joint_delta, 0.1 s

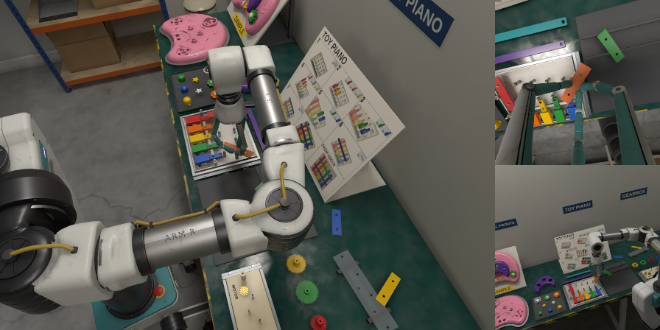R joints 95 18 -83 93 -92 97 38, 495 58 79, 0 0 -100, -80 -60 0, 13, tips 0 -18 199, 7 8 197, -7 8 198. Torso joints 256. Base. Camera 304 -490 812, 22 54 -82, 90 -44 -5

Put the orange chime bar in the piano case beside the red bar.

R508372492364492490250487t500507498i497495498m503495498 B500500500
